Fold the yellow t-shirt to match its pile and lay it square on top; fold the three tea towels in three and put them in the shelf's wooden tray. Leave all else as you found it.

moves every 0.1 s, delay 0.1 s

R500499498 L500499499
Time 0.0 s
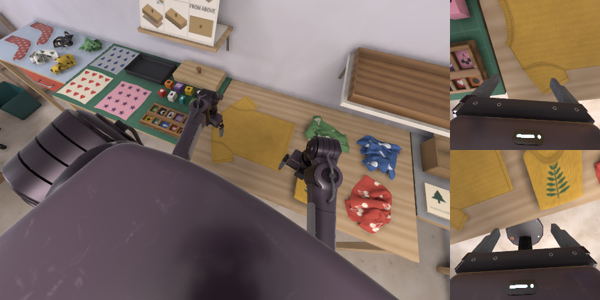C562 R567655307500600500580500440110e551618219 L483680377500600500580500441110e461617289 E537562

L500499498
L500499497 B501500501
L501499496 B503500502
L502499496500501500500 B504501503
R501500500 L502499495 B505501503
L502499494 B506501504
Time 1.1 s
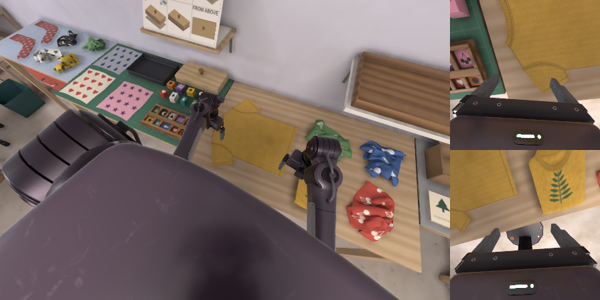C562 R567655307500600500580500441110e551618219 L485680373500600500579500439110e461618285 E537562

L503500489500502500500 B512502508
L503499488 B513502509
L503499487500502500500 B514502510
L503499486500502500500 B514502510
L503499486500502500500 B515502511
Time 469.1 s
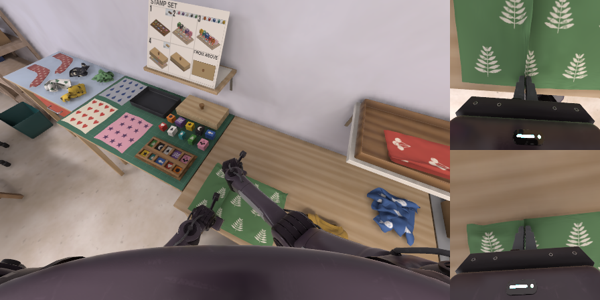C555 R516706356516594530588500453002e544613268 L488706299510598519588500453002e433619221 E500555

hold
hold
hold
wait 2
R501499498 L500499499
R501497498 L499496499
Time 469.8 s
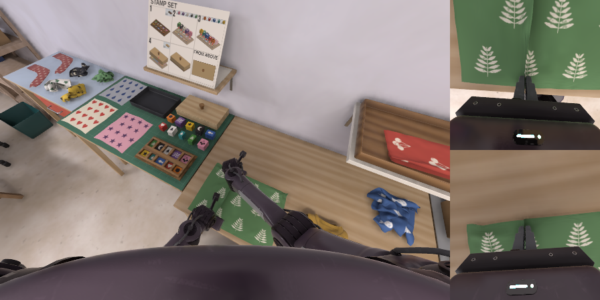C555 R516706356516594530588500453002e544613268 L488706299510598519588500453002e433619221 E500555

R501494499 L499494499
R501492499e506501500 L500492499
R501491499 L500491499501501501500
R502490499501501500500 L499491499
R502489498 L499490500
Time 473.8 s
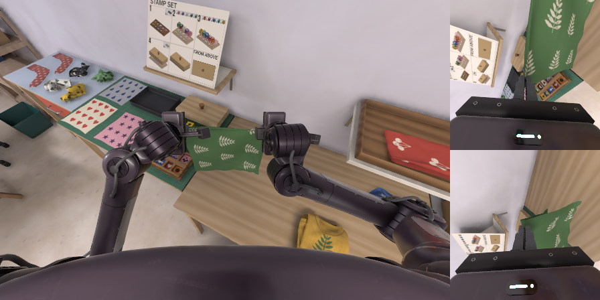C555 R532600346499566575500575434002e600597272 L468600346505565576500576435002e429619245 E500555

R500467502507500500500 L500467503507500500500
R499468502506500500500 L499468503506500500500
R499469503506500500500 L499469502506500500500
R499470502506500500500 L499470501507500500500
R499471502507500500500 L499471501507500500500
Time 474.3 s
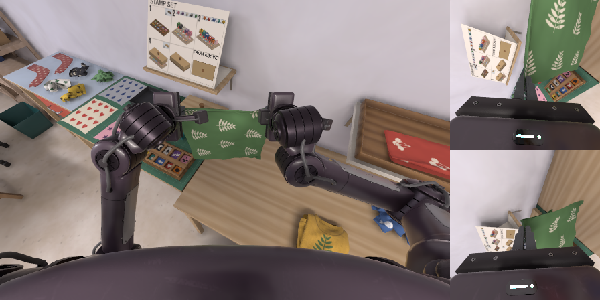C555 R532583348500556583500583444002e603588279 L468583348505556583500583444002e436619253 E500555

R499472501507500500500 L499472501506500500500
R499473501506500500500 L500473501506500500500
R500474501505500500500 L500474501506500500500
R499475501505500500500 L499475501505500500500
R499476501504500500500 L499476501504500500500
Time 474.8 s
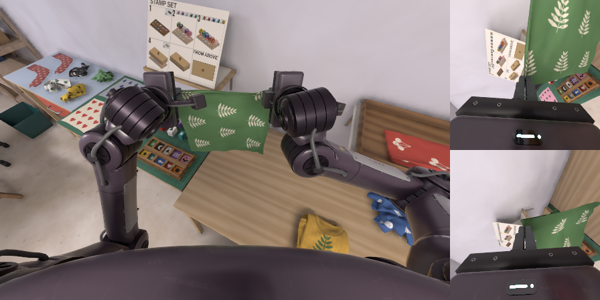C555 R532568350500547588500588453002e603583283 L468568350505546589500589454002e439617261 E500555

R499477501504500500500e496494509 L500477501504500500500
R499478500504500500500e496493508 L499478501504500500500
R499479500504500500500e496495507 L499479500503500500500
R499480500504500500500e495497506 L499480500503500500500
R500481500503500500500e495497507 L499481500504500500500
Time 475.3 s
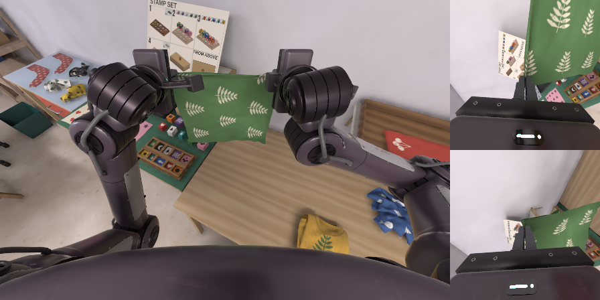C555 R532557351500540591500591460002e602579287 L468556351505541591500591459002e445614268 E500555

R500482500503500500500 L499482500504500500500
R499483499503500500500 L499483500503500500500
R499483499503500500500 L500483500503500500500
R499484500503500500500 L500484499503500500500
R499486500503500500500 L499486499503500500500
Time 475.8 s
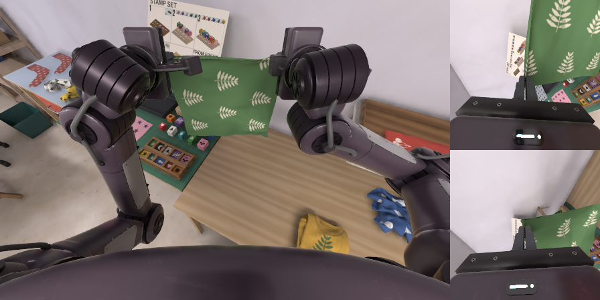C555 R532547352500536593500593464002e600576290 L468547351505535593500594465002e448610275 E500555

R499487499503500500500 L499487499
R499487499 L499487499502500500500
R499488499502500500500 L499488499503500500500
R499490499502500500500 L499490500
R499493498502500500500 L499494499
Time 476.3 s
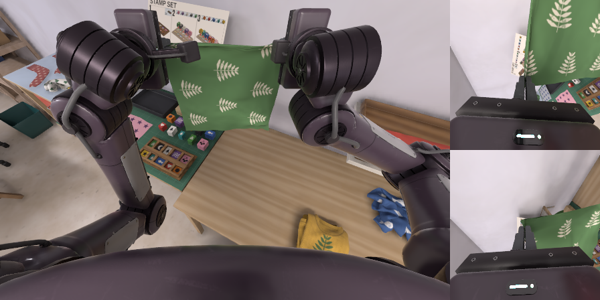C555 R532541352499532595500595468002e598574292 L468541352505531595499595469002e449607279 E500555

hold
L500499498501499500500
hold
hold
hold
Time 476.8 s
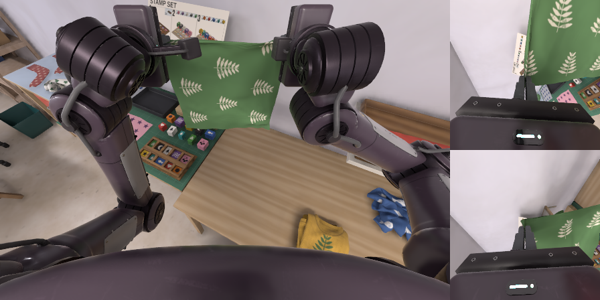C555 R532539352499531595500595469002e598574293 L468540352504531595500595469002e448606281 E500555

hold
R499500498 L498499498
R498500498
hold
hold
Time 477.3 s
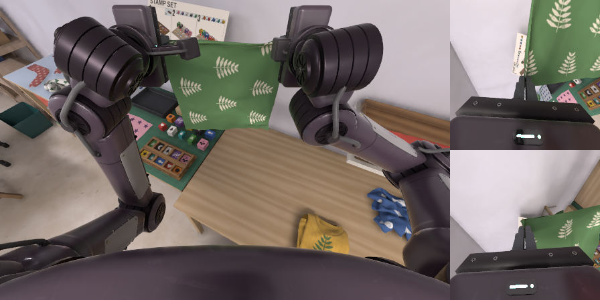C555 R532540352499531595500595469002e598574293 L468540352504531595500595469002e449607280 E500555

hold
hold
B499495497
B497488493
B495481489
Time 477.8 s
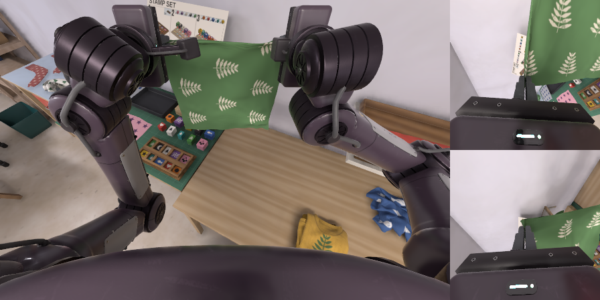C555 R532540352500531595500595469002e599573293 L468540352504531595500595469002e449607280 E500555

B494474485
B492467480
R504499498500500500500 L504499498500500500500 B490461477
B489456474
B488451471
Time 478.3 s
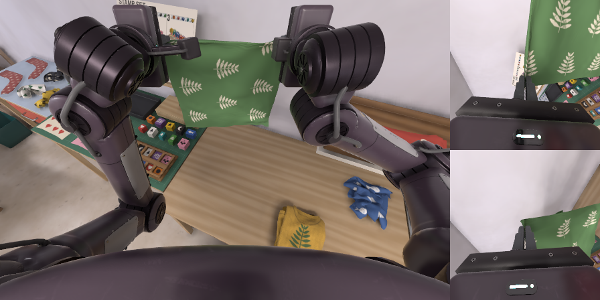C555 R532540352500531595500595469002e596573294 L468540352505531595500595469002e446606280 E500555

B487448469
B485444467
B485442466
B484441465
B484441464
